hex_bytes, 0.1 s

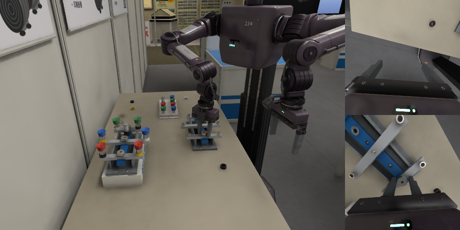R 134 537 923, 0 100 0, 83 0 -56, 35. L 357 419 662, 0 100 0, -20 0 98, 110. Base. Camera 609, -1 44 90, 100 2 0

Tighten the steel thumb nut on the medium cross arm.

7F87FE80080480A57BAEE800800800800800800000800800800
